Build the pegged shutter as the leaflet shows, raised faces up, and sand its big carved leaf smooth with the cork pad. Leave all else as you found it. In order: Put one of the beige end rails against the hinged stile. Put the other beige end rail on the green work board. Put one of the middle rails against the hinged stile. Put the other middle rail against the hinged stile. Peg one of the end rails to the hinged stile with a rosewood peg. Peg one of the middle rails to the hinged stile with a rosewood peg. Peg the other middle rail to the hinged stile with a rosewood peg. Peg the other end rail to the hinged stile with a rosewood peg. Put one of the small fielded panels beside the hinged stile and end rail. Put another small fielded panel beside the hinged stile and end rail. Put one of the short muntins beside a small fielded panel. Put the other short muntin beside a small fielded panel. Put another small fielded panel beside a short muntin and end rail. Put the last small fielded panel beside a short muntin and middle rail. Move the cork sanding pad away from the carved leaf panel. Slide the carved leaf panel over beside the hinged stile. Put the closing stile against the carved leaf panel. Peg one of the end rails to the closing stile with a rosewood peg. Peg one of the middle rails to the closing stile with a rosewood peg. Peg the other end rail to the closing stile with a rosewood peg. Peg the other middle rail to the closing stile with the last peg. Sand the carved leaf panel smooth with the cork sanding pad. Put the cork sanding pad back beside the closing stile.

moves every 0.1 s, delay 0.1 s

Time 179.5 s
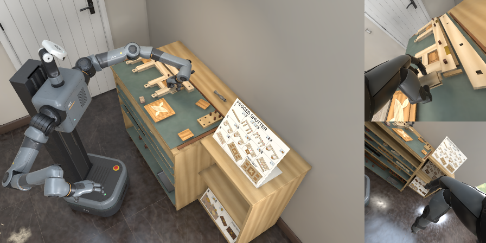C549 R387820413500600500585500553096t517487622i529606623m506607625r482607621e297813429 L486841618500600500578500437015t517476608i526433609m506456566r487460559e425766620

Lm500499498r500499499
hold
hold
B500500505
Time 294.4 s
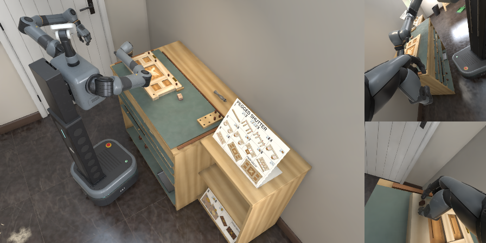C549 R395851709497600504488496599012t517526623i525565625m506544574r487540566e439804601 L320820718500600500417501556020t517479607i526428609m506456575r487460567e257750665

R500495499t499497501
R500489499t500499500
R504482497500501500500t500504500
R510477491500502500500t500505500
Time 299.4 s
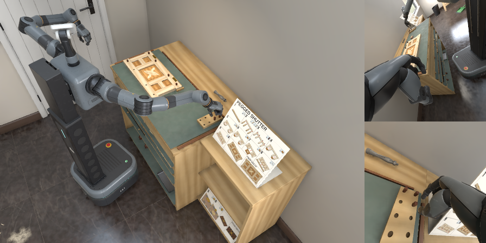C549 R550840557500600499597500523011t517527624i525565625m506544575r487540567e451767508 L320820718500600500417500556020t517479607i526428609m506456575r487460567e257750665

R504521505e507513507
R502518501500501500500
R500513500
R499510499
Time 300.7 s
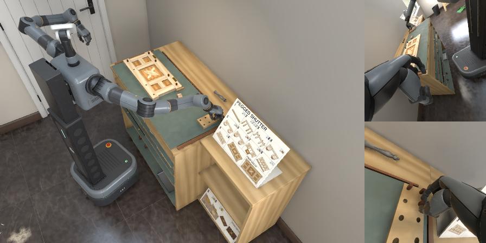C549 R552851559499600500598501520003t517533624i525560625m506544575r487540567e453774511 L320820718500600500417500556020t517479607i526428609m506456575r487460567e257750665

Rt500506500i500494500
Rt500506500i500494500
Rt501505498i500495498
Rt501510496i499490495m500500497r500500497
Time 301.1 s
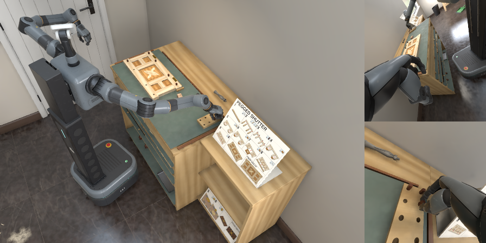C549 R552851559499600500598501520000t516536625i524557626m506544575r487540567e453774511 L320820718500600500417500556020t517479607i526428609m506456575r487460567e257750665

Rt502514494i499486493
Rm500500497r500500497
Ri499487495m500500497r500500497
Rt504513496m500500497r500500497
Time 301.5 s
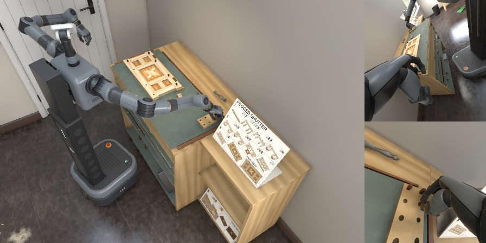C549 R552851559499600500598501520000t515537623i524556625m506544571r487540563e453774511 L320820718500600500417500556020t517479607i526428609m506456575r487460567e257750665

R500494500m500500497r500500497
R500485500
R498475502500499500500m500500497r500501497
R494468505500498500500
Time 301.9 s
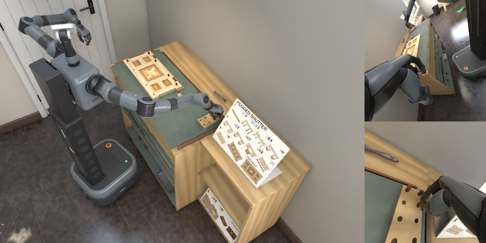C549 R552847559499600500598501520000t515537623i524556625m506544568r487540560e453773510 L320820718500600500417500556020t517479607i526428609m506456575r487460567e257750665

R484472513500495500500
R470485526500491500500m500500497r500501498
R461498535500488501500
R459501538500487501500
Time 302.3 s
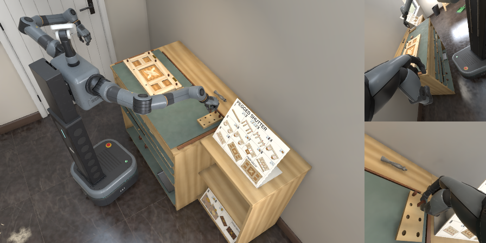C549 R542838567500600500595500530000t515537623i524556625m506544565r487542557e450765508 L320820718500600500417500556020t517479607i526428609m506456575r487460567e257750665

R458500539500486500500
R458501538500486500500
R458501537500487501500
R458500538500487501500
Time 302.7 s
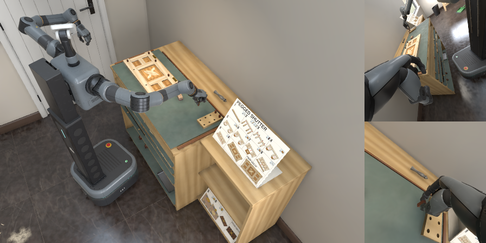C549 R524838583500600499587500548000t515537623i524556625m506544563r487542556e447760506 L320820718500600500417500556020t517479607i526428609m506456575r487460567e257750665

R459500538501487501500
R459501538501487500500
R458501538500486500500t505513496m500501500r500501500
R458500537500486501500
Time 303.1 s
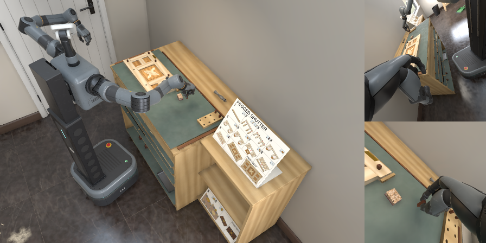C549 R506838599500600500576500565000t515537623i524556625m506544563r487542556e448761507 L320820718500600500417500556020t517479607i526428609m506456575r487460567e257750665

R459500537500487501500
R460500537500487500500e511518510
R459500538500487500500
R459500538501487500500
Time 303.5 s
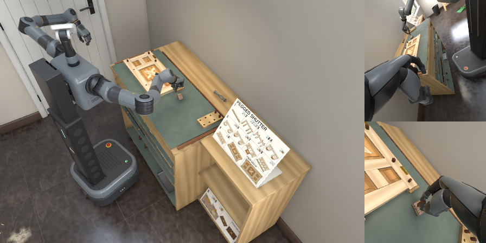C549 R488838615500600499562501579000t516537623i524556625m506545563r486543556e452768510 L320820718500600500417500556020t517479607i526428609m506456575r487460567e257750665

R459501537501487501500
R459501537500486501500
R459501538500487500500
R459500538500487500500
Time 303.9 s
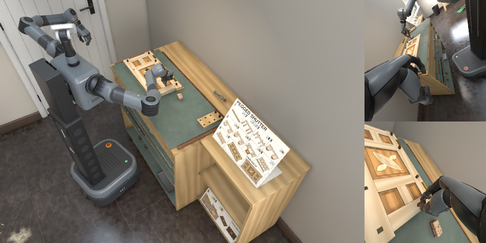C549 R470839632499600499545501589000t516537623i524556625m506545563r486543556e457779518 L320820718500600500417500556020t517479607i526428609m506456575r487460567e257750665

R459500537500487500500e511521535
R459500537501487500500
R459500537501487500500
R458500538500487501500
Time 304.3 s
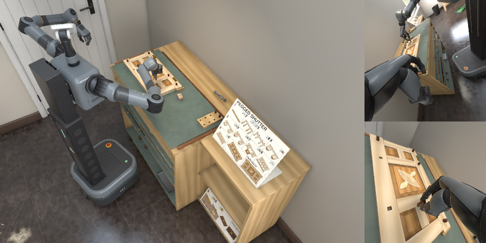C549 R452839648500600499527501596000t516537623i524556625m506545563r486543556e462789533 L320820718500600500417500556020t517479607i526428609m506456575r487460567e257750665

R458500538500487500500
R459500538501486500500
R460500537501487500500
R458500537500487500500
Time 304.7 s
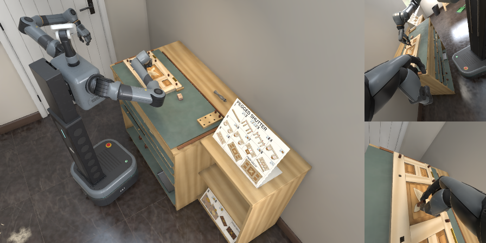C549 R434839664500600499507501600000t516537623i524556625m506545563r486543556e463797552 L320820718500600500417500556020t517479607i526428609m506456575r487460567e257750665

R458500537500487500500e491503549
R459500538501487500500e489500546
R466505531501489500500
R476513521501492501500
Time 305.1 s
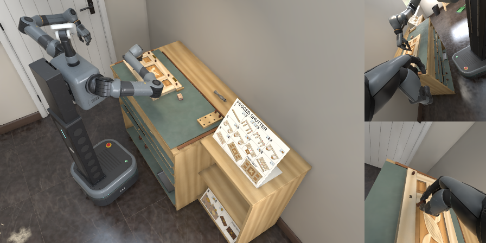C549 R416839680500600499487501599000t516537623i524556625m506545563r486543556e459799572 L320820718500600500417500556020t517479607i526428609m506456575r487460567e257750665

R488514510501496501500
R497507503
hold
hold
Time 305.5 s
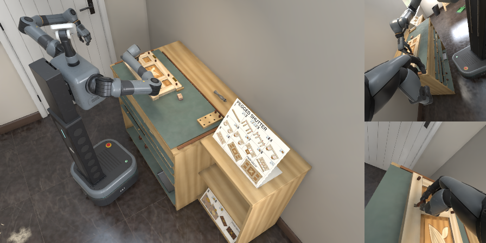C549 R411843684500600499482501598000t516537623i524556625m506545563r486543556e455801579 L320820718500600500417500556020t517479607i526428609m506456575r487460567e257750665

R500500500
hold
hold
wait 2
R498503499503503498500
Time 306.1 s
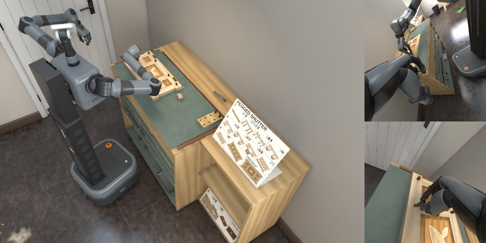C549 R411843684500600500482500598000t516537623i524556625m506545563r486543556e455801579 L320820718500600500417500556020t517479607i526428609m506456575r487460567e257750665

R496505498506506498500
R496506498505505499500
R499505499t505513496i499486494
R500506500
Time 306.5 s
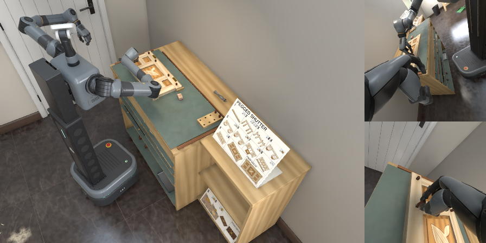C549 R410845684502600506488495599000t517537623i524556625m506545563r486543556e455805577 L320820718500600500417501556020t517479607i526428609m506456575r487460567e257750665

R500507500
R500508500
R500508499
R500509499
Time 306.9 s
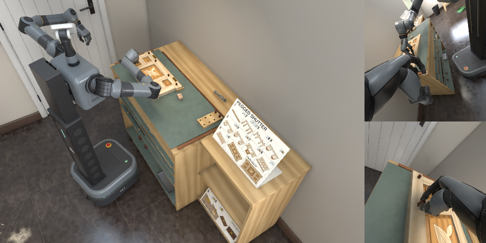C549 R410849684502600505488495599000t517536624i524556625m506545563r486543556e454806577 L320820718500600499417501556020t517479607i526428609m506456575r487460567e257750665

R500508499
R500506500
hold
hold
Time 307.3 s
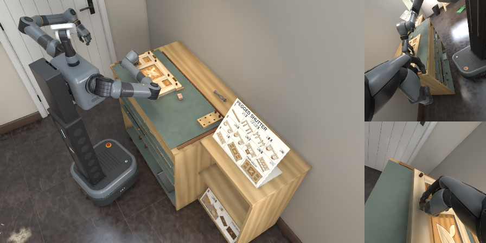C549 R410851684502600506488495599000t517536624i524556625m506545563r486543556e454808576 L320820718500600500417500556020t517479607i526428609m506456575r487460567e257750665

hold
hold
Rt502507498i500493497
Rt500501500i500499500
Rt500499500i500501500
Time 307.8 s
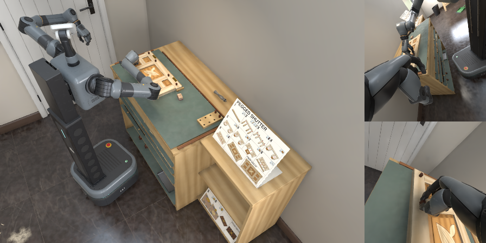C549 R410851684502600506488495599000t517536624i524557625m506545563r486543556e454808576 L320820718500600500417500556020t517479607i526428609m506456575r487460567e257750665

Rt500498500i500501500
Rt500497500i500501499
Rt500496500i500502499
Rt500490500i500506499m500499504r500498504
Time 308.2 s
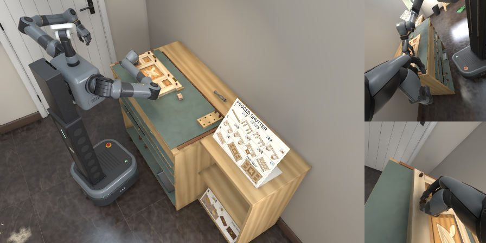C549 R410851684502600505488495599000t517536623i525560625m506545563r486543556e454808576 L320820718500600500417501556020t517479607i526428609m506456575r487460567e257750665

Rt500489500i501506500m500500506r500497506
Rt500489501i500504501m500500506r500498507
Rt500492501i500501501m500500506r500499506
Rt500493501m500499505
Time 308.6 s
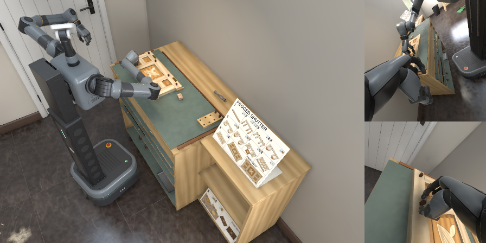C549 R410851684502600506488495599010t517528623i525566625m506545570r487540563e454808576 L320820718500600500417501556020t517479607i526428609m506456575r487460567e257750665

R501501499m500499504
R501500499r500500501
R501498499t499497502m500500501
R500494500r500500501
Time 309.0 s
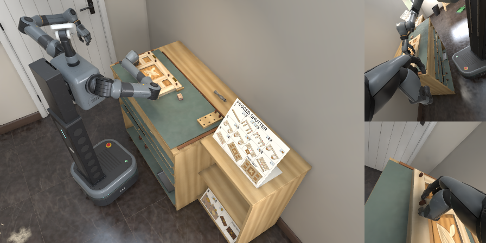C549 R410851684502600505488495599013t517524623i525565625m506543574r487540566e454808576 L320820718500600500417501556020t517479607i526428609m506456575r487460567e257750665

R500489500t499501501
R503483497500501500500t500504499
R510478492500503500500t500505499
R521480484500506500500
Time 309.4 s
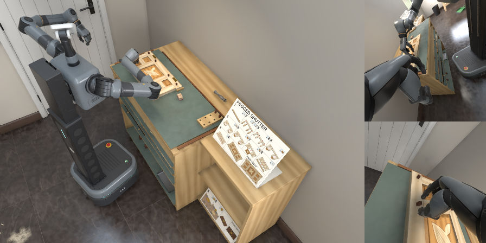C549 R411845683502600505489495599012t517525624i525565625m506544575r487540567e455806576 L320820718500600499417501556020t517479607i526428609m506456575r487460567e257750665

R534489473500510500500e513491468
R542497467500513501500e512494459
R544500465499513501500e510493457
R544500465499513500500e507491458
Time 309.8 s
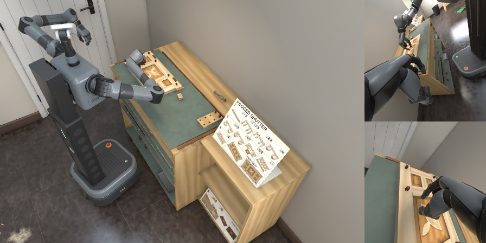C549 R429841669502600505507495600010t517528624i525565625m506544575r487540567e461802559 L320820718500600499417501556020t517479607i526428609m506456575r487460567e257750665

R544500466499513500500
R544500466499514500500
R544500465499514500500
R543500466499513501500
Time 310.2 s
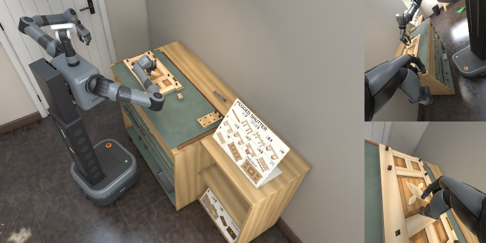C549 R445841657503600504525495597010t517528624i525565625m506544575r487540567e462798545 L320820718500600499417501556020t517479607i526428609m506456575r487460567e257750665

R544500466499513501500
R544500466500513500500e495479467
R544500465500514500500e494476469
R544499465499514500500
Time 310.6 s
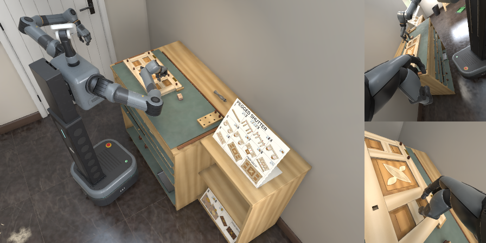C549 R465841642502600503544496590010t517528624i525565625m506544575r487540567e461791529 L320820718500600499417501556020t517479607i526428609m506456575r487460567e257750665

R544499466499514500500
R544500466499513500500
R544500466499513501500
R545499466500514500500
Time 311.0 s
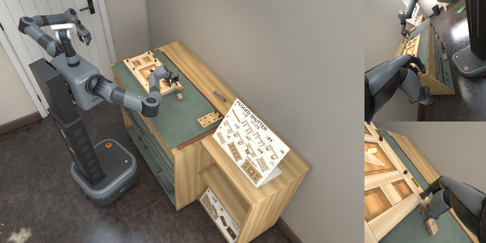C549 R484841627502600502561497579010t517528624i525565625m506544575r487540567e457782518 L320820718500600499417501556020t517479607i526428609m506456575r487460567e257750665

R544500465500514500500
R543500465499513500500
R544500466499513500500
R544499467500513500500
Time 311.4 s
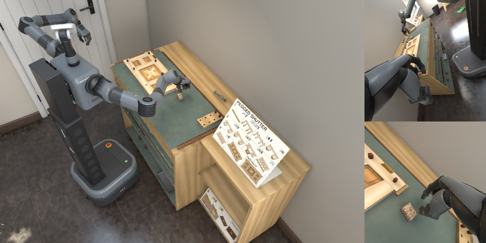C549 R503841612502600501576498565010t516528624i525565625m506544575r487540567e454775512 L320820718500600500417501556020t517479607i526428609m506456575r487460567e257750665

R544499466500514501500
R545500465499514500500
R544500465499513500500
R544500465500513500500e502500503
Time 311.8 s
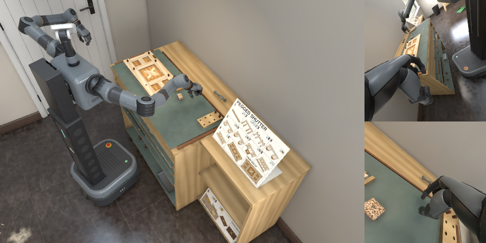C549 R523841598501600500587499548010t516528624i525565625m506544575r487540567e453772510 L320820718500600500417501556020t517479607i526428609m506456575r487460567e257750665

R544499466500514500500e503503504
R544499466499514500500e505506507
R544500466499514500500e507511510
R540500469499512500500
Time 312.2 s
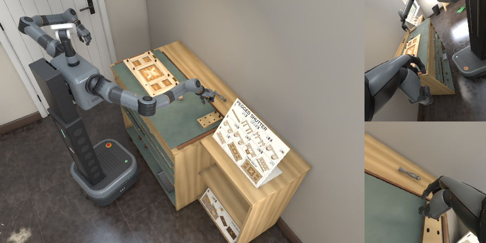C549 R542840583500600500595500530010t516528624i525565625m506544575r487540567e454773512 L320820718500600500417501556020t517479607i526428609m506456575r487460567e257750665

R534499473500510500500
R523499482500507499500
hold
R501499499
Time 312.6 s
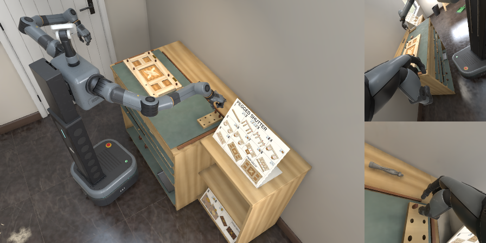C549 R555841573500600500599500517010t516528624i525565625m506544575r487540567e457778517 L320820718500600500417500556020t517479607i526428609m506456575r487460567e257750665

hold
R500500500
hold
hold
hold
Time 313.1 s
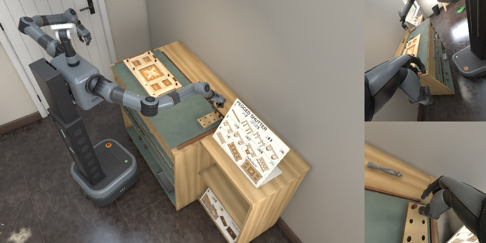C549 R555840573500600499599500517010t516528624i525565625m506544575r487540567e457778517 L320820718500600500417500556020t517479607i526428609m506456575r487460567e257750665

hold
R500508502500500501500
R500517503
R500521501500500501500
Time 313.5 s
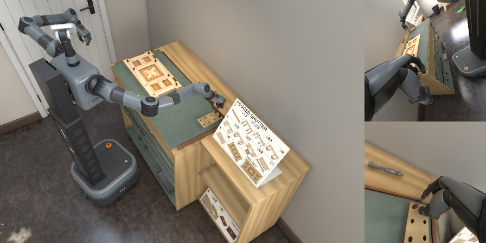C549 R554843574499600499598501517010t516528624i525565625m506544575r487540567e457779517 L320820718500600500417501556020t517479607i526428609m506456575r487460567e257750665

R500519500
R500514500
R499510500
R499506500
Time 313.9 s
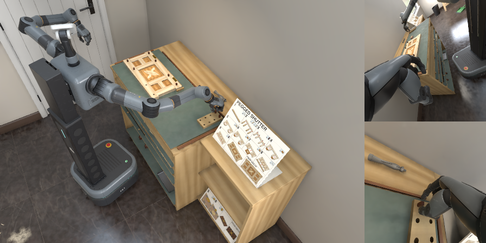C549 R555850574499600499598501517010t516528624i525565625m506544575r487540567e458783519 L320820718500600500417500556020t517479607i526428609m506456575r487460567e257750665

hold
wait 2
Rt500505500i499494500
hold
Rt500505500i499493500
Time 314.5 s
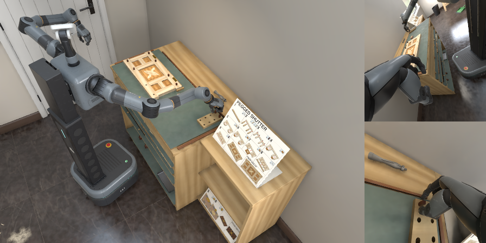C549 R554851574499600499599501517008t516529624i525564625m506544575r487540567e458784519 L320820718500600500417500556020t517479607i526428609m506456575r487460567e257750665

Rt500505500i499493500
Rt500505500i499493500
Rt500503500
Rt501505498i499493497r500500499
